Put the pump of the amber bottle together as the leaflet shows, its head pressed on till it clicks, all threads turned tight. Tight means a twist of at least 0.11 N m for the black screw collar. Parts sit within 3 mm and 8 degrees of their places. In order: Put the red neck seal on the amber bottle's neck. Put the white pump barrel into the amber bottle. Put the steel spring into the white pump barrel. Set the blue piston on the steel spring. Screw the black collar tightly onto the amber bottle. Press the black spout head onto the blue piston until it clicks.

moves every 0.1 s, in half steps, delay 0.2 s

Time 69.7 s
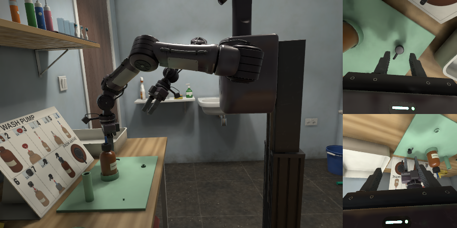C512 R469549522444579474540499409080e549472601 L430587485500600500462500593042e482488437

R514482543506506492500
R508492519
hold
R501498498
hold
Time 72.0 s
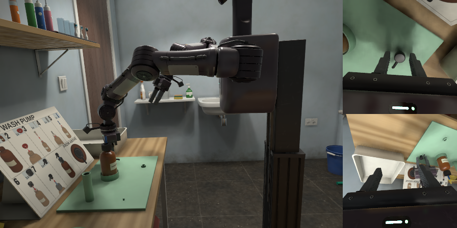C512 R473543535450585481535500406080e556473604 L430596485500600500462500593042e481495438

L503498497
hold
hold
hold
hold
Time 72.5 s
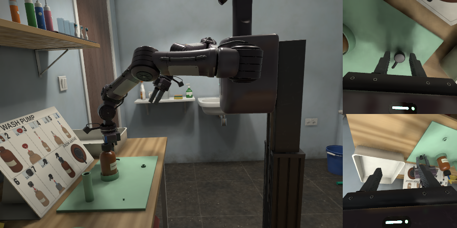C512 R473543535450584481535500406080e556473604 L430596485500600500462500593029e481496438

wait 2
L503496497
L503482497
L503462497
L504434498
L505408497
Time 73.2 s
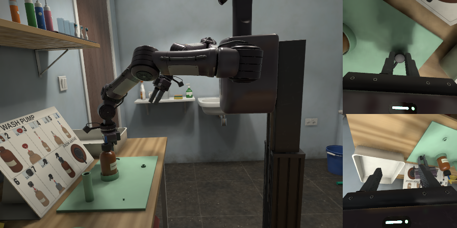C512 R473543535450585481535500406080e556473604 L430594484500600500462500593022e481493437

L506394492500498500500
L505394484
L507400469
L512410450501498498500
L518430427e515454437
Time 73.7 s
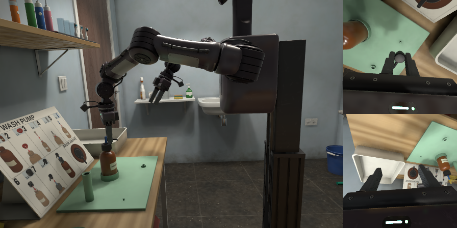C512 R473543535450584481535500406080e556473604 L430568482499600500461500592022e483477430

L521452408e521454430
L521470401498498499500e525462428
L522482404e524476429
L518492427
L511498455
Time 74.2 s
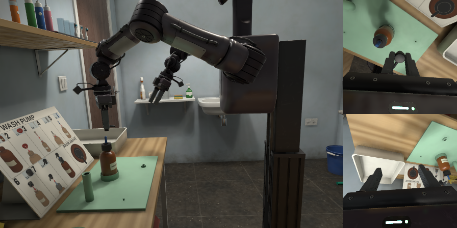C512 R473543534450584481535500406080e556473604 L435553460500600500460500592022e490466408

L505500478
hold
hold
hold
L501506498502498501500
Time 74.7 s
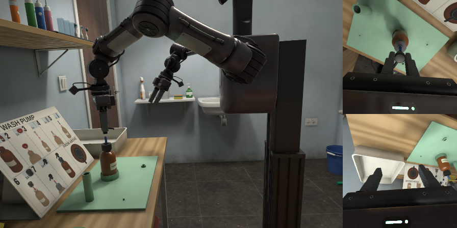C512 R473543535450585481535500406080e556473604 L436553452500600500460500592022e491466404

L501516498502496501500
L501520498
L501520498
L503520497
L504520498
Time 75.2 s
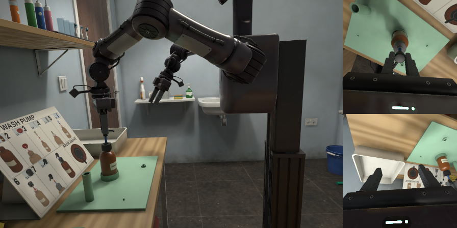C512 R473543535450585481535500406080e556473604 L436557452500600500458500591022e491468403

L503526497
L504530495
L502528494
hold
hold
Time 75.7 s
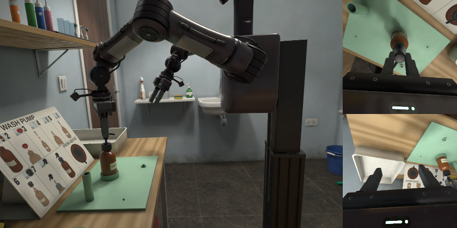C512 R474543535450584481535500406080e555473604 L436558452499600501458499591022e490469403

hold
L504512495
L505502497498500499520
L504500498
hold
R504496498500500500500
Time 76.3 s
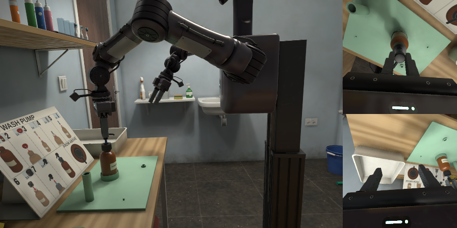C512 R473544535450585481535500406080e555473604 L436558452500600500458500591022e490469403

hold
hold
L503496497
L503486497
L504470498
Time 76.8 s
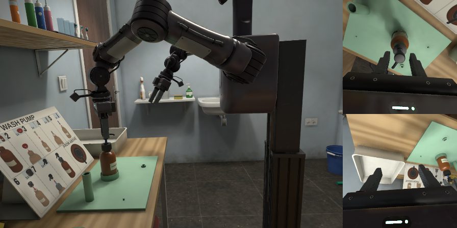C512 R473543535450585481535500406080e556473604 L436558452500600500458500591042e490469403

L511444499
L520422498e522460502
L532418495e533446501
L540424492e537450496
L535444492e530462498
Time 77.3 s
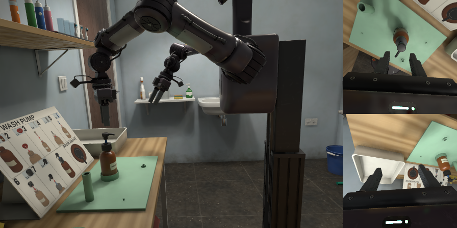C512 R473543535450585481535500406080e556473604 L440543451499600500458500591042e496460402

L522466495e519472505
L510486498e508484509
hold
hold
hold
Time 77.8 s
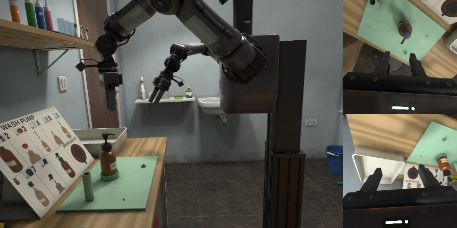C512 R473543535450585481535500406080e555473604 L445534450500600500458500591042e501453401

L504498498
hold
hold
hold
hold
